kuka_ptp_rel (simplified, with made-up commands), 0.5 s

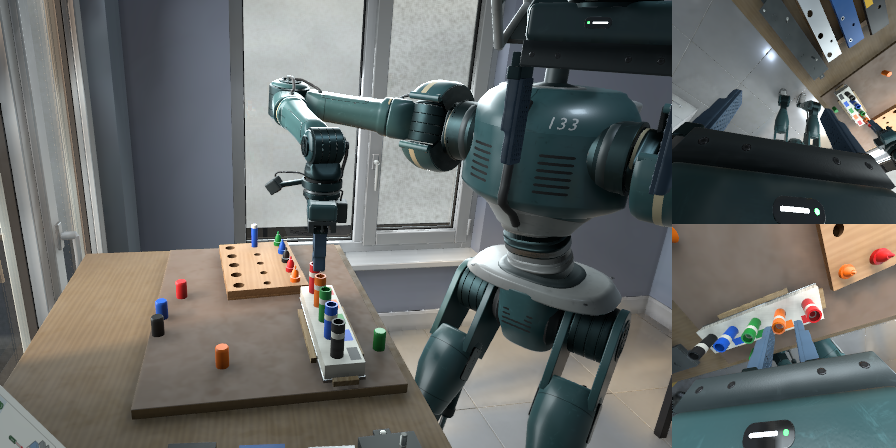R joints 102 63 -106 129 -90 82 -74, 351 -238 135, 1 0 -100, -66 -75 0, 29. L joints 138 27 -124 65 -49 101 -150, 508 226 423, 0 0 -100, 0 -100 0, 110. Torso joints 380. Base. Camera 950 371 509, -68 -65 -34, -70 71 4

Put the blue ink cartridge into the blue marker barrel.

R: PTP_REL {A1 1.88, A2 23.13, A3 0.13, A4 1.32, A5 -1.80, A6 5.42, A7 -21.06}
L: PTP_REL {A1 -0.06, A2 0.02, A3 -0.01, A4 -0.01, A5 -0.02, A6 -0.04, A7 -0.03}
